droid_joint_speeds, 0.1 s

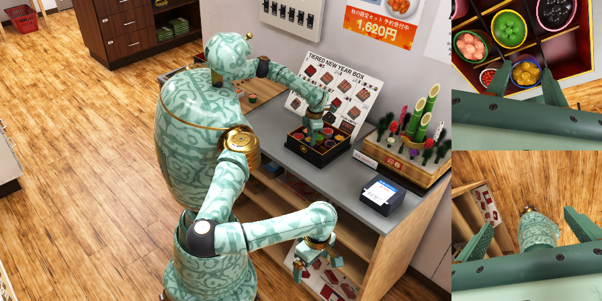R joints 105 135 -92 128 -130 114 -154, 165 -548 158, 1 0 -100, -94 -34 -1, 110. L joints 91 16 -93 86 115 -102 87, 505 40 85, -1 0 -100, -25 -97 0, 47. Torso joints 291. Base. Camera -238 -1050 1112, 24 73 -65, 94 -34 -4

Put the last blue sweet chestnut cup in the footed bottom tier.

[0.00, 0.00, 0.00, 0.00, 0.00, 0.00, 0.00, 0.00, -0.13, -0.01, -0.02, -0.05, -0.16, 0.09, -0.08, 0.62, 0.000, 0.000, 0.000, 0.00]
